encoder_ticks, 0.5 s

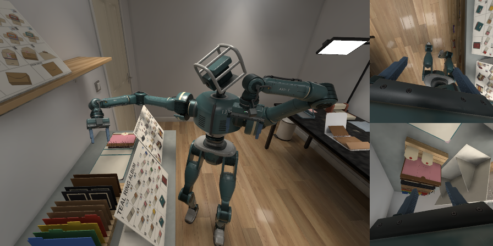R joints 101 93 -92 77 -56 77 -79, 434 -543 1107, 49 47 -73, -83 52 -21, 66. L joints 152 42 -110 111 139 -97 64, 309 161 1271, 1 0 -100, 0 -100 0, 110. Torso joints 439. Base. Camera 947 158 1649, -81 -32 -50, -38 92 2
3195,3102,1005,2925,1416,2924,1144,66,3777,2527,791,3314,3632,942,2776,110,439,0,0,2048

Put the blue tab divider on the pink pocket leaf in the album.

3195,3102,1005,2927,1415,2924,1145,66,3777,2528,791,3315,3632,942,2776,110,439,114,48,2147
